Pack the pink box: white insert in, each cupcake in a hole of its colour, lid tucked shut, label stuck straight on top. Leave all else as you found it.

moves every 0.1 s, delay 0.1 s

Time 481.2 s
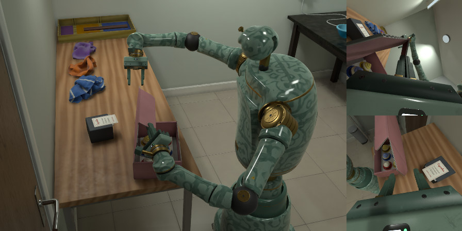C534 R459709628502570429400497494050e527677684 L480706544471480594563422503001e560720459

L499500501500499504500
L501496501500499492500
L503493500500499481500
L503491500501500473518
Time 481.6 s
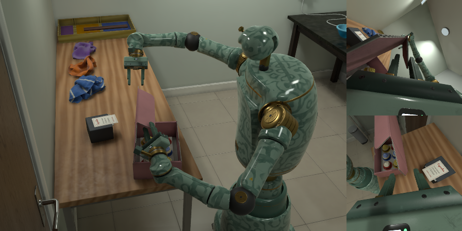C534 R459709628502570429400497494050e527677684 L479707544472478593568427504025e560722460

L503489500502500469500
L502488500502500468500
L501487500502500468500
L500486499502500468500
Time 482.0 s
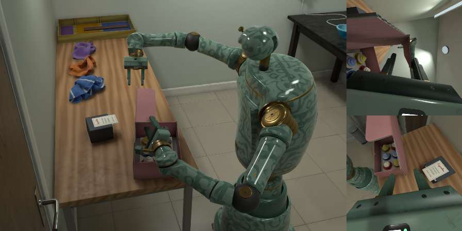C534 R459709628502570429400497494050e527677684 L480703544465489593533406502044e561712454

L499486495502500468500
L498486489501500471500
L499490477501500479500
L500494467501500489500
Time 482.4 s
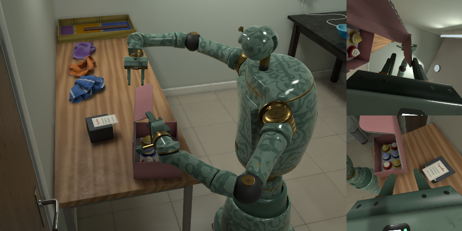C534 R459709628502570429400497494050e527677684 L480697542463503593489401499043e560698451

L500497469500500495500e513490492
L500497477500500497500
L500498489
hold
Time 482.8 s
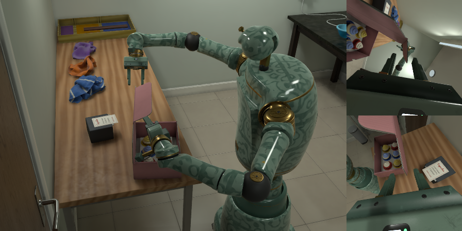C534 R459709628502570429400497494050e527677684 L480695530464506593478403498043e565693448

hold
hold
L499498499497503505507
L496497497494506511500
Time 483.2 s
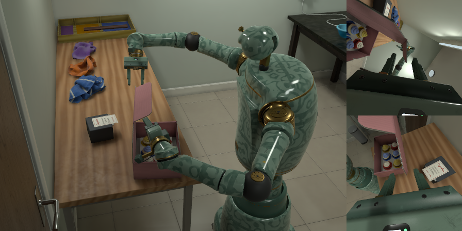C534 R459709628502570429400497494050e527677684 L479696529464506593477403498043e565693447

L492496496490510517500
L489496495488513521500
L489495494486514524500
L490497492486515525500
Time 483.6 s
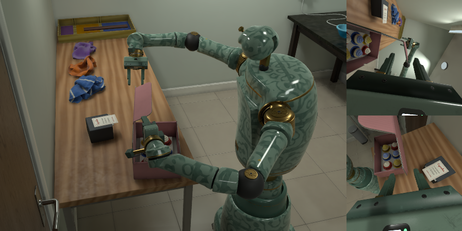C534 R459709628502570429400497494050e527677684 L476694528474512596500401512050e559692451

L492497491485515525500
L494499490485514525500
L497500489485514525500
L499501488485514525500
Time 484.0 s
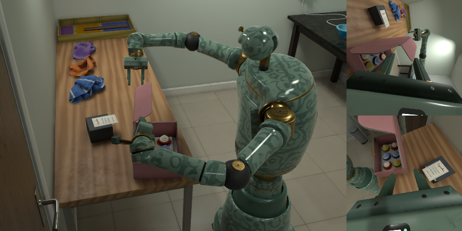C534 R459709628502570429400497494050e527677684 L472693524488525596538412528050e550689457

L500502487485515525500
L500505487485515525500
L498509489485515525500
L497512490486515525500
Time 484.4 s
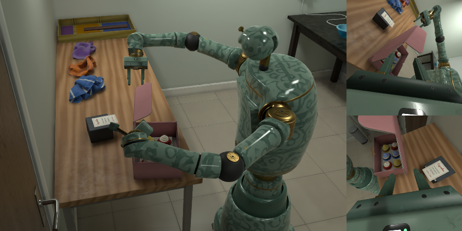C534 R459709628502570429400497494050e527677684 L472695518495543590572439533050e545684460

L495515492486516525500
L494518493486516524500
L493519494486516524500
L493519495486515522500
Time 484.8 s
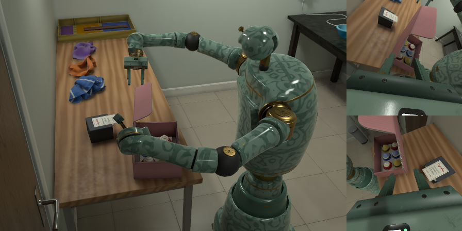C534 R459709628502570429400497494050e527677684 L470700515497557582592470525050e543682463

L494516496489512518500
L496511497492509513500
hold
L500501500499501502500
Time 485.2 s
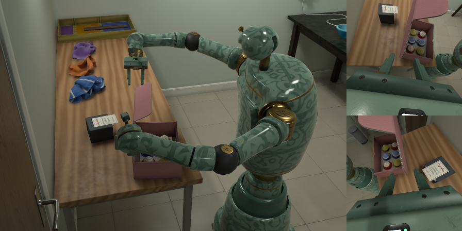C534 R459709628502570429400497494050e527677684 L467708513493570572600503507050e542681464

hold
hold
R500504496501500500495 L501504504499498500494
R500509491501501501474 L500509509499496500473
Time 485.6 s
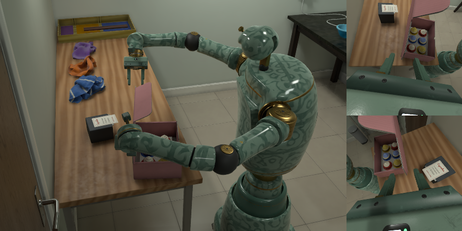C534 R459709628502570429400497494050e527677684 L467708513493570571600505506050e542681464

R501513486e500502500 L500513513499496499500e500503499
R501514485500502500500e498504499 L499515515
R501514484500501500500 L499516516
R500516485 L498516516
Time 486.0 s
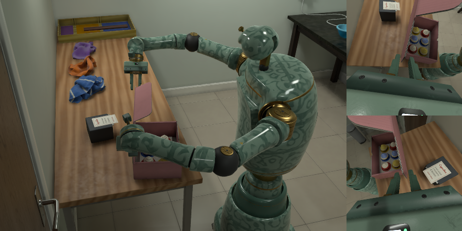C534 R459714623501571430400496495024e527678684 L467713518490571569599504510023e542683463

R500514486 L498514514
R501510489500500500476 L499511512500500501476
R501505494 L500506507
R501501498
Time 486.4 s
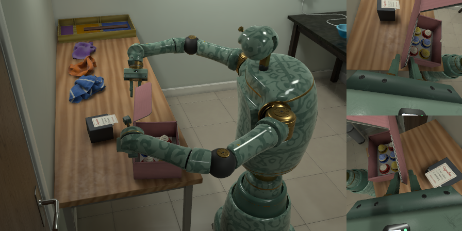C534 R459720617501571430400497496012e525681682 L466720524490571570599504510017e540686465

hold
R501500499500501500500 L501499500500499500500
R502500499501505500500 L502499501499494500500
R504500498503511500500 L504500501497489500500
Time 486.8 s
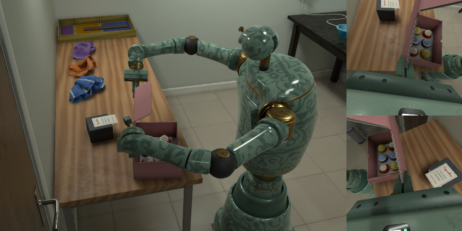C534 R459720617500571430400496496002e526682682 L466720524490571570599504510002e540687465

R508501498505518500500 L507500502495483499500
R511501498508523499500 L509500503492478498500
R512501497510525498500 L511500505490475497500
R512501496510526497500 L511501506490474496500
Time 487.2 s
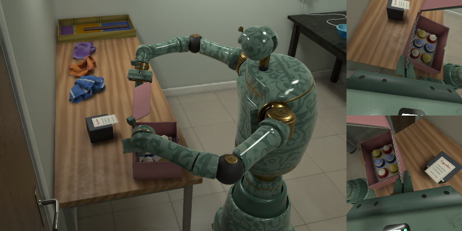C534 R461720617485572432402497519002e532681690 L468720525476572565595503533002e547687459

R512501495510526497500 L510501507491474496500
R511501494510526496500 L510501508491474495500
R511501493510525496500e496475491 L509500508491474495500
R510501492509525496500 L508501508491475495500
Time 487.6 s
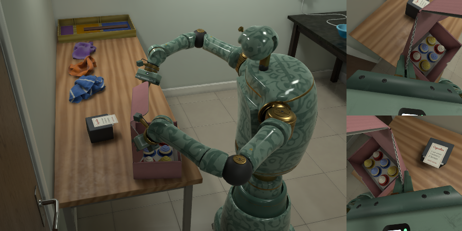C534 R465720616467577445414500551002e536677694 L471720527460576550578500562002e551684455

R509502492509526496500 L507501509492475495500
R508502492509526496500 L507501509492475495500
R508503492508525495500 L506502510493475494500
R507504492507526495500 L506502510494474494500
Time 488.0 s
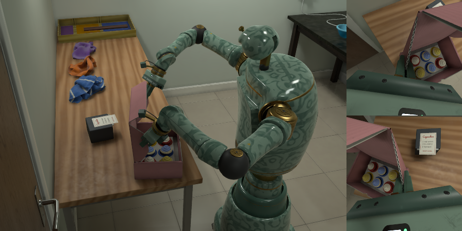C534 R469720612452581466444502583002e534670690 L474720531448581528545498589002e548680458

R507505492506526495500 L505503510495474494500
R506505492504527494500 L505503510496474494500e477481529
R505505492503527494500 L503503509498474494500
R505506493502526495500 L503503509499475495500
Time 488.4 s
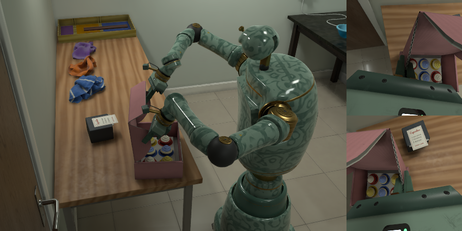C534 R470719607445583487479501598002e527664680 L476720535444583506509499600002e539674467

R505506495501521495500e489491474 L503504507500479495500
R504506497499516495500e493493480 L502503504501485495500
R504506500499510495500e496499491 L502503502502491495500
R504506502499505495538e499502500 L503503499502496496538
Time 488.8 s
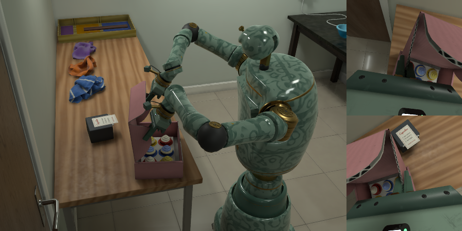C534 R471719604444583503504500600002e523660669 L476720538445583490483500599002e533670477

R506504505498498497500 L505502497502503497500
R506498506498491501500 L507499495502509500500
R509493508499484505500 L510494493501516505500
R512492510500478508522 L513493491499522508522
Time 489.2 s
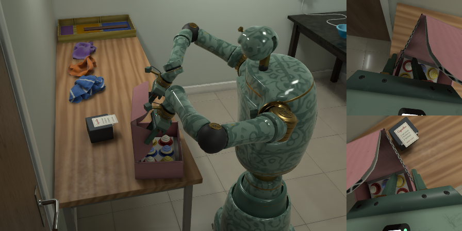C534 R472721605445584503506500600040e524660671 L477720538445583491483500598040e535671475

R513492512500475509500 L514492489499525509500
R511494514500473508500 L512493487499526508500
R506496518500472505500 L508496483500528505500
R502498523500472503500 L505499479500529502500
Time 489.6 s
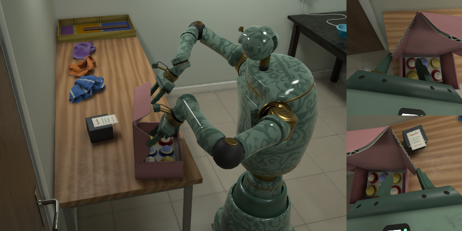C534 R477718610438576481469499595062e533665688 L482717533436576512519501598062e546675460

R499499525500472501500 L501500475500529501500
R496500525500472501500 L499500475499528501500
R490500523500471501500 L493499476499529501500
R484499521501471501500 L487499477500529501500
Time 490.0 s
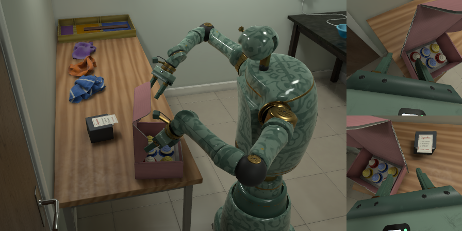C534 R477717620449575457434498575062e546672702 L483717524444574536556502583062e561680449

R478498517500471501500e493503496 L481499479501529501500
R475498513500471501500 L477499483501529502500
R472499503499474501500 L473498493501526502500
R471499494499478501500 L471499503500522501500
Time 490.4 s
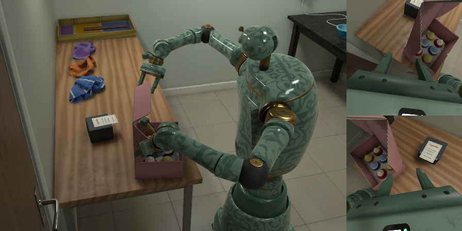C534 R468717627469574440410497543062e544674701 L476716515462573556585503553062e560682450

R476498491499484501500 L475498507500516501500
R484498493500489501500 L483499505500511501500
R493498496500495501500 L493498502
hold
